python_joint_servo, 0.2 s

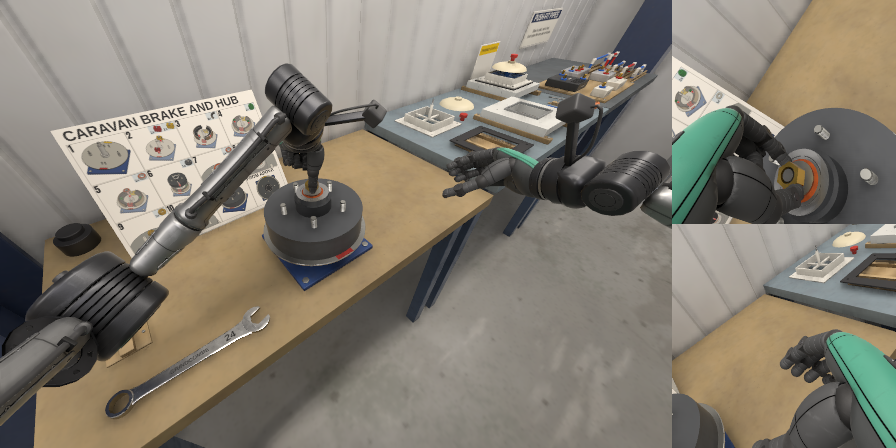R joints 36 75 -29 119 62 -36 85, 560 -220 208, 31 75 -58, 92 -39 -1, 75, tips 15 2 125, 21 91 125, 4 92 126, -12 92 122, -28 93 108. L joints 65 13 -44 96 18 -104 50, 586 48 184, 2 3 -100, -99 -13 -3, 8, tips 16 -32 124, 16 -65 125, 7 -45 63, -10 -43 56, -22 -42 51. Torso joints 229. Base. Head 0 36. Camera 149 0 484, 72 0 -69, 0 -100 0
right.servo_j([0.636, 1.306, -0.505, 2.070, 1.087, -0.627, 1.492])
right.gripper.move(0.075)
right.move_thumb(0.015, 0.002, 0.125)
right.move_index(0.021, 0.091, 0.125)
right.move_middle(0.004, 0.092, 0.126)
right.move_ring(-0.012, 0.092, 0.122)
right.move_little(-0.028, 0.093, 0.108)
left.servo_j([1.137, 0.232, -0.774, 1.667, 0.323, -1.812, 0.865])
left.gripper.move(0.008)
left.move_thumb(0.016, -0.032, 0.124)
left.move_index(0.016, -0.065, 0.125)
left.move_middle(0.007, -0.045, 0.063)
left.move_ring(-0.010, -0.043, 0.056)
left.move_little(-0.022, -0.042, 0.051)
torso.move(0.229)
base.move(0.000, 0.000, 0.000)
head.move(-0.001, 0.620)

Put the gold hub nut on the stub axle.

right.move_index(0.022, 0.092, 0.125)
right.move_ring(-0.012, 0.093, 0.122)
left.servo_j([1.138, 0.231, -0.774, 1.666, 0.324, -1.812, 0.865])
left.gripper.move(0.012)
left.move_thumb(0.017, -0.028, 0.124)
left.move_index(0.016, -0.068, 0.126)
left.move_ring(-0.011, -0.042, 0.056)
